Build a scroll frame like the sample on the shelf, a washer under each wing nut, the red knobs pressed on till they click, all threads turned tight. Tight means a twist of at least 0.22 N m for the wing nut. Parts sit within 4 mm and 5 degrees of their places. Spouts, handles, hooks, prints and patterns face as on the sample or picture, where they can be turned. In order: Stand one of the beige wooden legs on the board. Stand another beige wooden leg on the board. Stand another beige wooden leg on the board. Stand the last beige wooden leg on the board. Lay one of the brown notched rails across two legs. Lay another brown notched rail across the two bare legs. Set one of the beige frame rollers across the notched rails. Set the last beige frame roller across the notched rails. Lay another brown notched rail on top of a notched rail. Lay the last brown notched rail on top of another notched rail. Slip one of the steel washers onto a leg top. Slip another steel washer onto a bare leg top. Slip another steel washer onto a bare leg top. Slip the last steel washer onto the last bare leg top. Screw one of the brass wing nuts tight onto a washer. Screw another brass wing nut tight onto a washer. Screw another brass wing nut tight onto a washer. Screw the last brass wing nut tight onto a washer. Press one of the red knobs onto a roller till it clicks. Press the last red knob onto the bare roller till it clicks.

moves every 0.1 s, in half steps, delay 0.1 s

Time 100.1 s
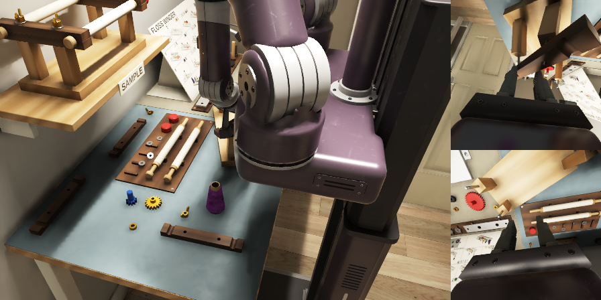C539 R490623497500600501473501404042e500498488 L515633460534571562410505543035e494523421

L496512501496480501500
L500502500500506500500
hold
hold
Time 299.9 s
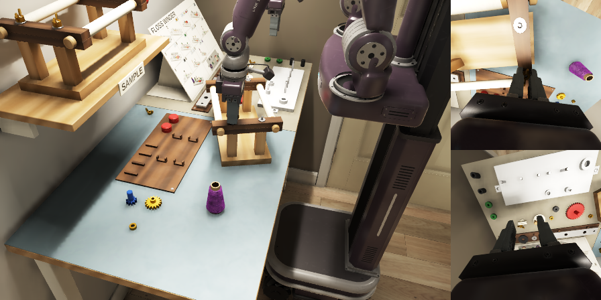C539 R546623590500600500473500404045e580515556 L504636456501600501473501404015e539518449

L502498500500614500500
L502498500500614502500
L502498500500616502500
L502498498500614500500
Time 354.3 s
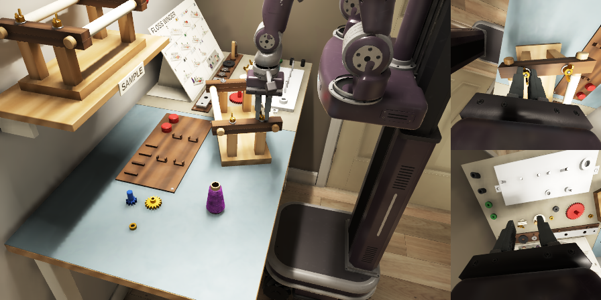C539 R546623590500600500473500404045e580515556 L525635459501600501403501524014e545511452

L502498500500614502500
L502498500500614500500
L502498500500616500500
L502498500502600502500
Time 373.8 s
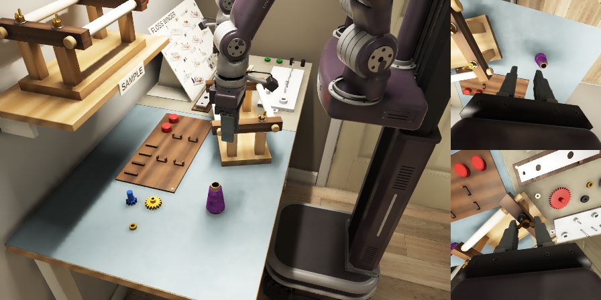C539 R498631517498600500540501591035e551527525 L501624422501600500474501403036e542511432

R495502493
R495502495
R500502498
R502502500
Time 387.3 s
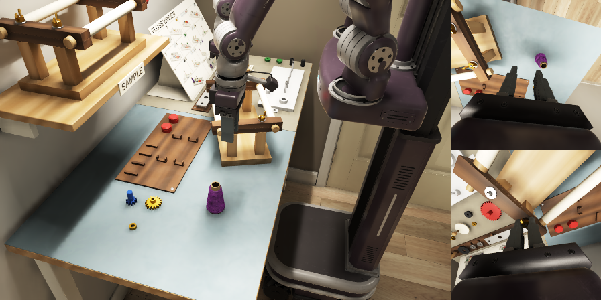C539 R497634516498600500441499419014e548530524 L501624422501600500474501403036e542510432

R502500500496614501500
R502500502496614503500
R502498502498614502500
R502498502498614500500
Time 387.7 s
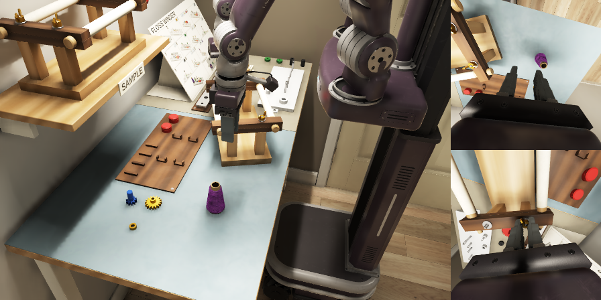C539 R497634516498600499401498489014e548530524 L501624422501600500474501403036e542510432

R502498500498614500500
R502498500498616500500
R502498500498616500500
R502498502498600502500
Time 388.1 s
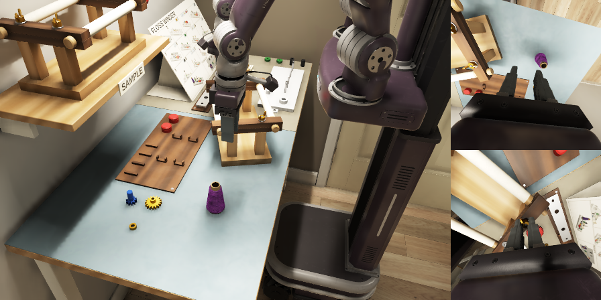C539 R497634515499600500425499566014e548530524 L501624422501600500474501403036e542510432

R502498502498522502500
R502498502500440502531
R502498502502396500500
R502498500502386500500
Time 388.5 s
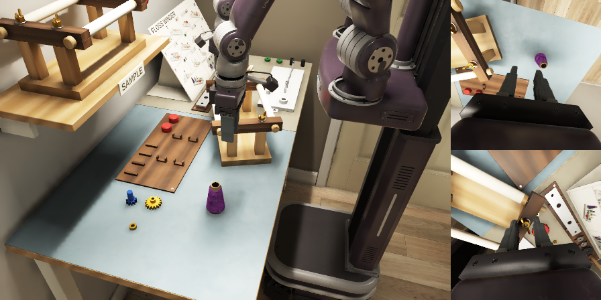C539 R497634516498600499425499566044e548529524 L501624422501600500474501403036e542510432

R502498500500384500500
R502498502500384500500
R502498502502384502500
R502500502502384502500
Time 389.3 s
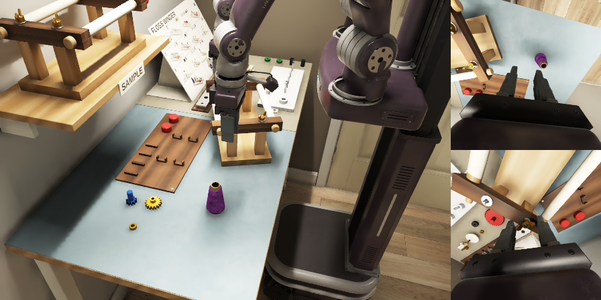C539 R497634515498600500442499418045e548529524 L501624422501600500474501403036e542510432

R502498502500386500500
R502498502502386500500
R502498500502384502500
R502498500502392502500
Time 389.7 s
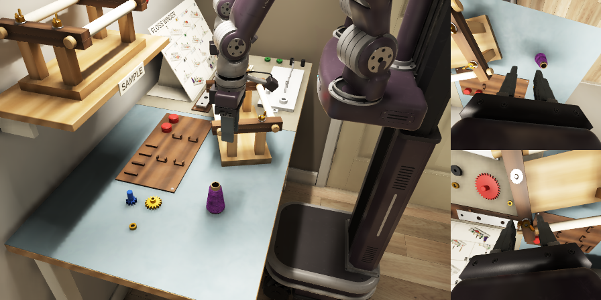C539 R497634516498600499522500402045e548529524 L501624422501600500474501403036e542510432

R502498502502432500500
R502498502500474500500
hold
hold
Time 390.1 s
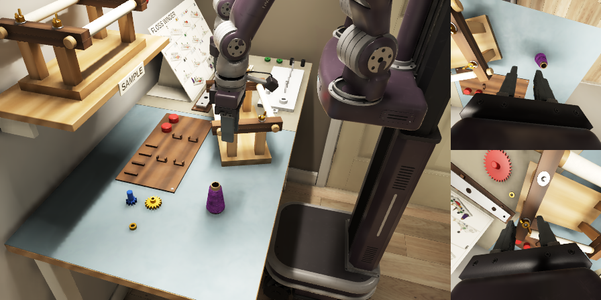C539 R497634515498600499559500419045e548529524 L501624422501600500474501403036e542510432

R502500502500500500463
hold
hold
hold
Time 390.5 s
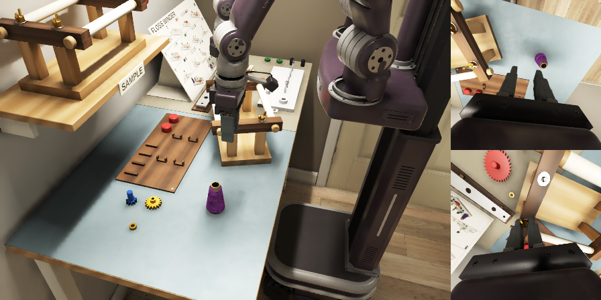C539 R497635515498600499559500419014e548529524 L501624422501600500474501403036e542510432

R502498502500508500500
R502498502500548500500
R502498502498588500500
R502498502498610500500
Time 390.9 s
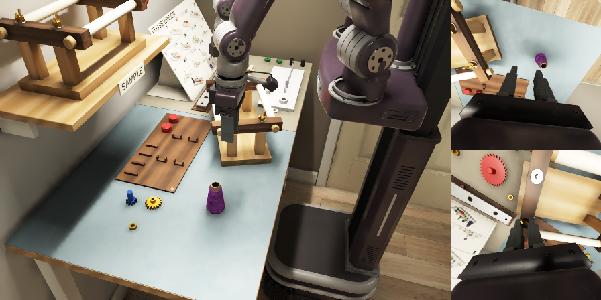C539 R497635515498600499540500408014e548529524 L501624422501600500474501403036e542510432

R502498502498614500500
R502498502498614500500
R502498502498614500500e504506501 Le498500500
R502498502498616500500
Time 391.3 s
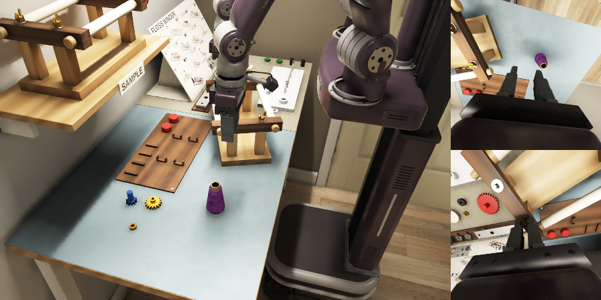C539 R497635515498600499460499408014e548529524 L501624422501600500474501403036e542510432

R502498502498614500500
R502498502498616500500
R502498502498616500500
R502498502498614502500
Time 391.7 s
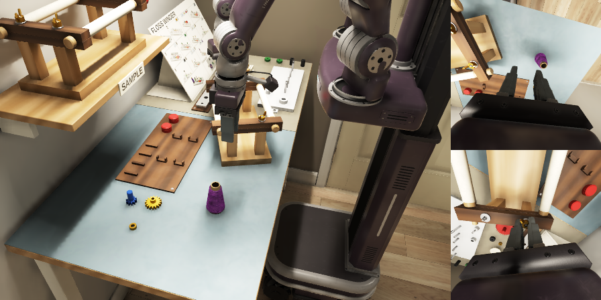C539 R497635515499600499405499468014e548530524 L501624422501600500474501403036e542510432

R502498502498614502500
R502498502498614500500
R502498502498616500500
R502498500498616500500
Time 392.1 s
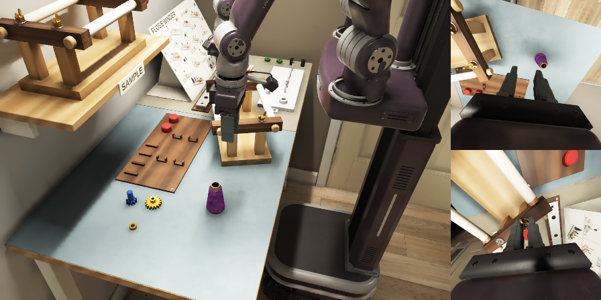C539 R497635516498600499413499549014e548530524 L501624422501600500474501403036e542510432

R502498500498600500500
R502498500500522500500
R502498502500438502531
R502498502500394502500
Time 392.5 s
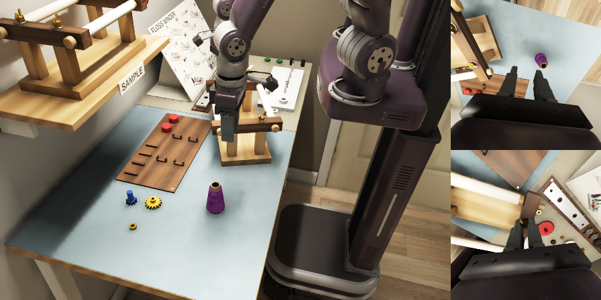C539 R497635515498600499438499579014e548530524 L501624422501600500474501403036e542510432

R502498502502386500500
R502498502502386500500
R502498500502386500500
R502498502502384500500
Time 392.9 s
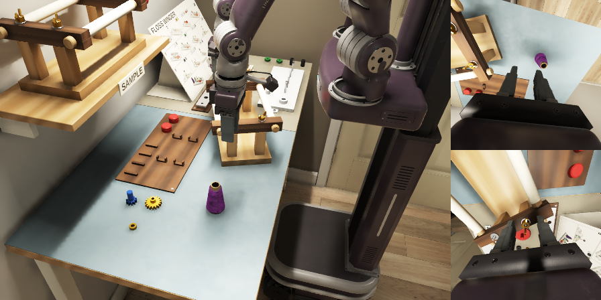C539 R497635515498600499400498508045e548530524 L501624422501600500474501403036e542510432

R502500502502386500500
R502500502500386500500
R502498502500384500500
R502498502502384500500
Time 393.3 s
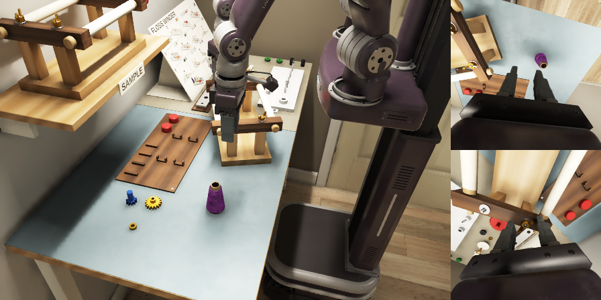C539 R497635515498600499427498432045e548530524 L501624422501600500474501403036e542510432

R502498502502386502500
R502498500502386502500
R504498501502386500500
R502498502502386500500
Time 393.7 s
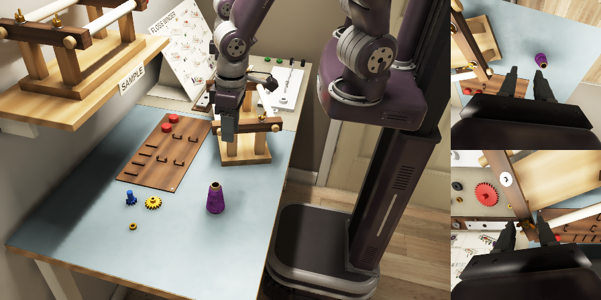C539 R497634515498600500501500400045e548530524 L501624422501600500474501403036e542510432

R502500502500400500463
R502500502500478500500
R502498502500562500500
R502498502498606500500
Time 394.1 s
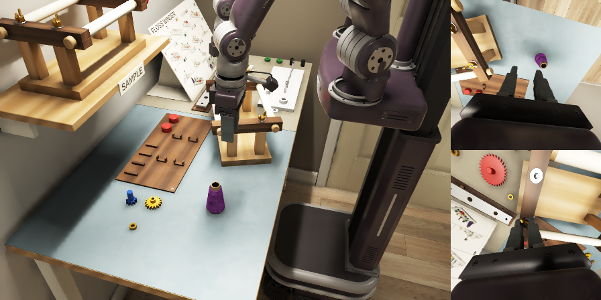C539 R497635515498600499540500408014e548530524 L501624422501600500474501403036e542510432

R502498502498614500500
R504498501498616500500
R504498499498616500500
R502498500498614500500
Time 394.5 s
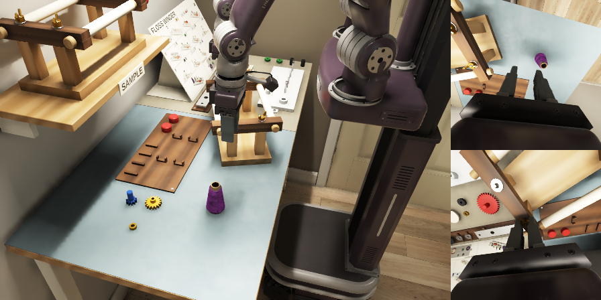C539 R497635516498600500460499409014e548530524 L501624422501600500474501403036e542510432

R502498500496614501500
R502498500496616501500
R502498500496616501500
R502498500498616500500
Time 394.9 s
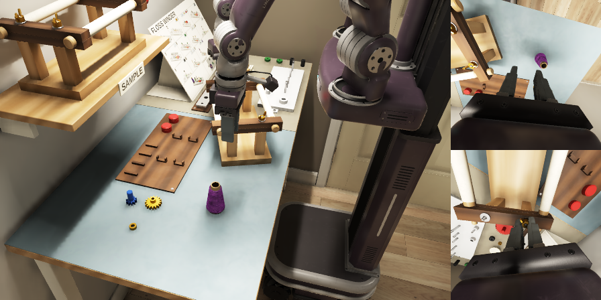C539 R497635516498600500405498469014e548530524 L501624422501600500474501403036e542510432

R502498500498614500500
R500498500498614500500
R500498502498616500500
R500498502498616502500
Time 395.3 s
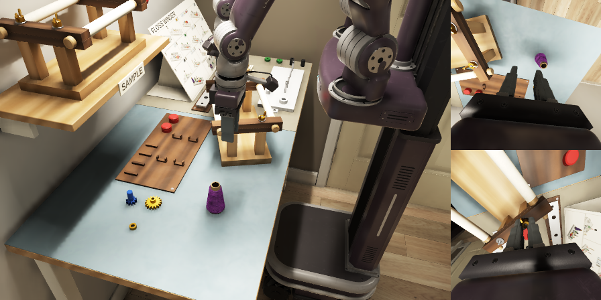C539 R497635515499600500413499549014e548530524 L501624422501600500474501403036e542510432

R502498502498598502500
R502498502498522502500
R502498502500438502531
R502498502502394502500
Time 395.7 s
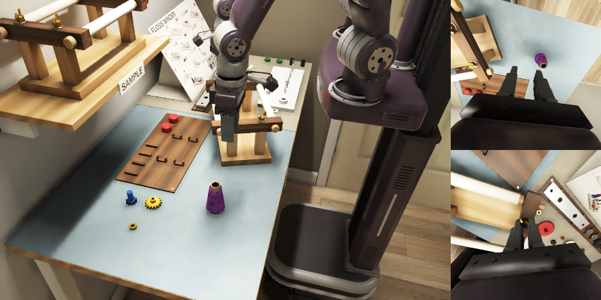C539 R497635515498600499438500579014e548530524 L501624422501600500474501403036e542510432

R502498500502386502500
R502498500502384500500
R502498502502384500500
R502498502502386500500
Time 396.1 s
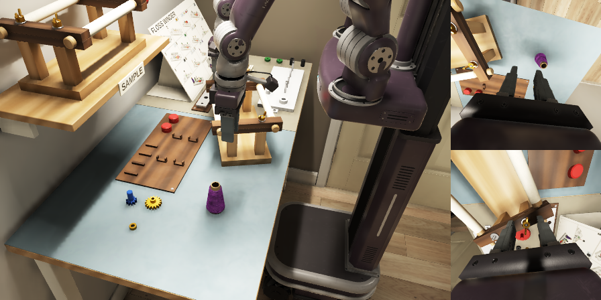C539 R497635515498600500400498508045e548530524 L501624422501600500474501403036e542510432

R502498502500386500500
R502498502500386500500
R502498502502386500500
R502498502502386502500
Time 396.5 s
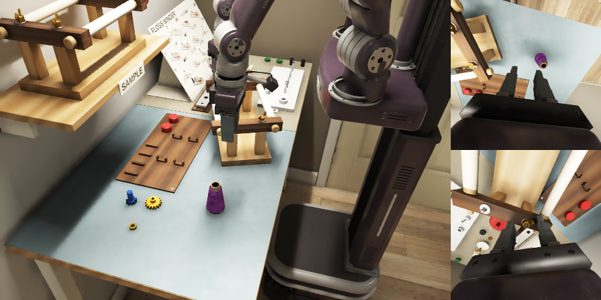C539 R497635515498600499427498432045e548530524 L501624422501600500474501403036e542510432

R502498502502386502500
R502500502502386500500
R502500500502384500500
R502498500502384500500
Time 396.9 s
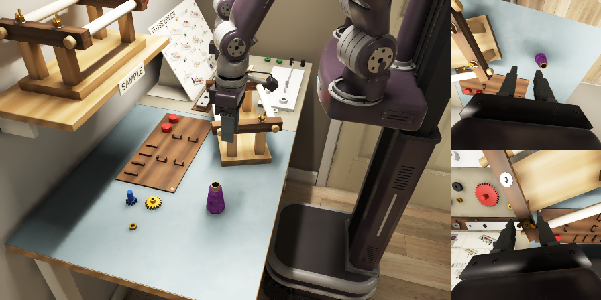C539 R497635515498600499501499400045e548529524 L501624422501600500474501403036e542510432

R502498502502392500500
R502498502500432500500
R502498502500474500500
hold
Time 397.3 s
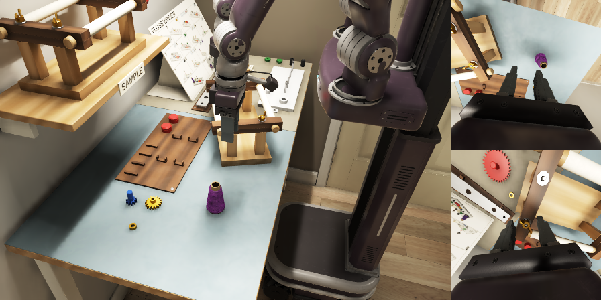C539 R497635515498600499559500419045e548530524 L501624422501600500474501403036e542510432

hold
R502500502500500500463
hold
hold
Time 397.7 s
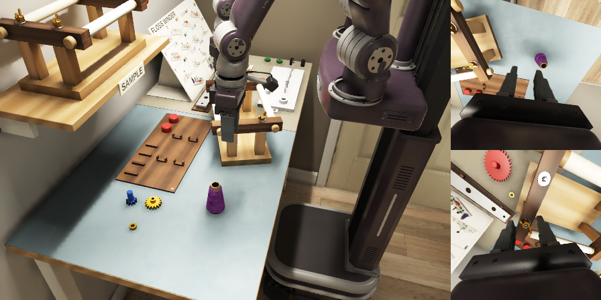C539 R497635515498600499560500420031e548530524 L501624422501600500474501403036e542510432

hold
hold
hold
R502498502500526500494
R502498502498570500500
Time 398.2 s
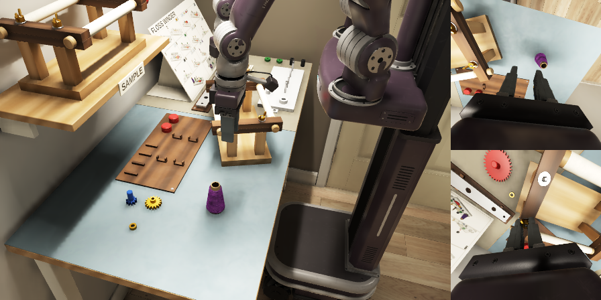C539 R497635515499600499554500416014e548530524 L501624422501600500474501403036e542510432

R502498502498602500500
R502498502498614500500
R502498502498614500500
R502498502498614500500
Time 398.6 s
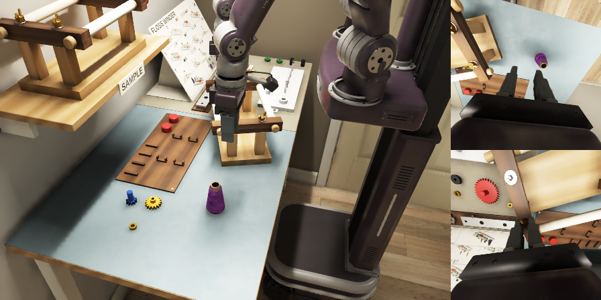C539 R497635515499600499490499401014e548530524 L501624422501600500474501403036e542510432

R502498502498614500500
R502498502498616500500e506506501 Le498500500
R502498502498616500500
R502498502498616500500
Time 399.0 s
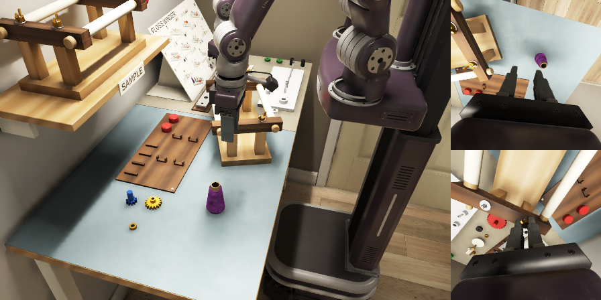C539 R497635516499600499420498441014e548530524 L501624422501600500474501403036e542510432

R502498500498616500500
R502498500498614500500
R502498500498614502500
R502498500498614502500
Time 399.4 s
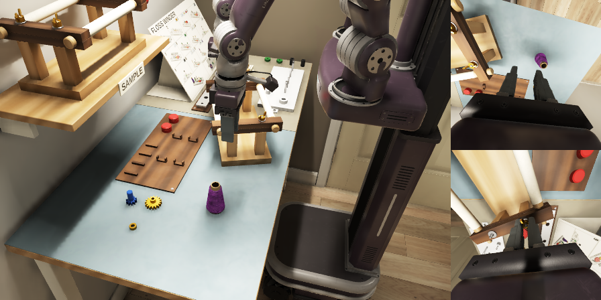C539 R497635516499600499402499520014e548531524 L501624422501600500474501403036e542510432

R502498502498614500500
R502498502498614500500
hold
R502498500500476502500
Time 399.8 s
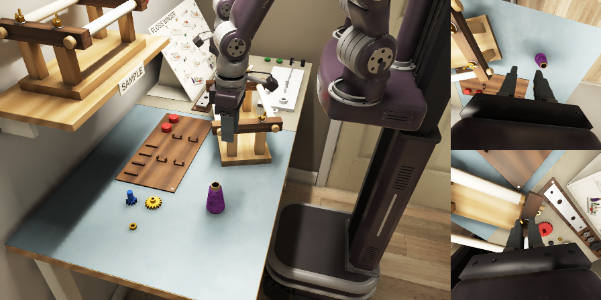C539 R497635516499600499446500584014e548530524 L501624422501600500474501403036e542510432

R502498500500410502531
R502498502500388500500
R502498502502386500500
R502498502502386502500
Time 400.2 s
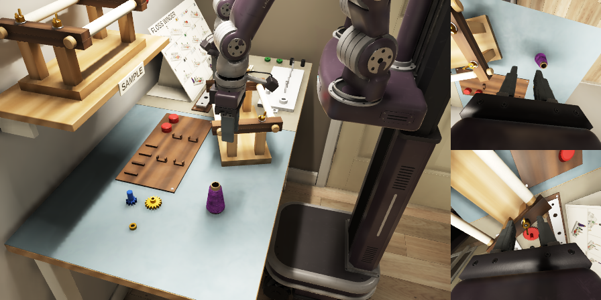C539 R497635515499600499408499539045e548530524 L501624422501600500474501403036e542510432

R502498502500384502500
R502498502502386500500
R502498502502386500500
R502498500502384500500
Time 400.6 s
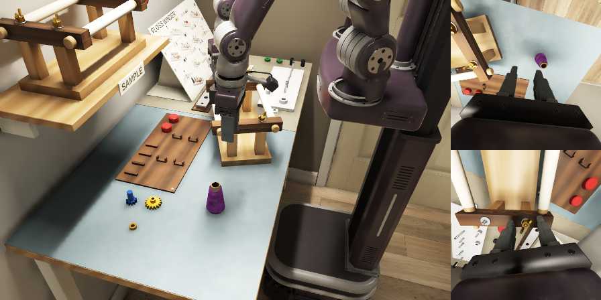C539 R497635515498600500409498458045e548530524 L501624422501600500474501403036e542510432

R502500502502384500500
R502500502502386500500
R504498501502386500500
R504498501502386500500
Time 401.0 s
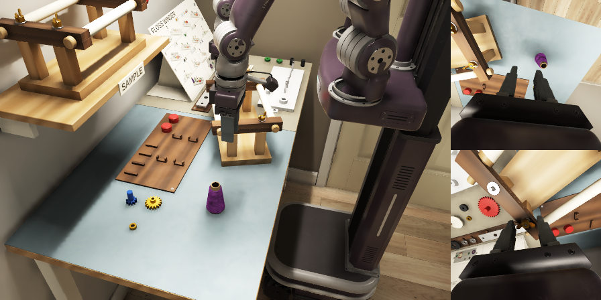C539 R497635515498600500471499404045e548530524 L501624422501600500474501403036e542510432

R502498502500386500500
R502498502500386500500
R502498502500436500463
R502500502500524500500
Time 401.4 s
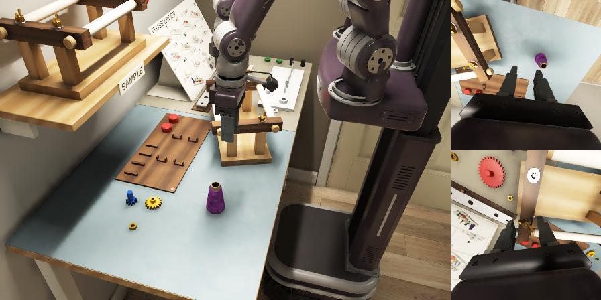C539 R497635515498600499548500412043e548530524 L501624422501600500474501403036e542510432

R502500502500590500500
R502500502500612500500
R502500502498616500500
R502500502498616500500
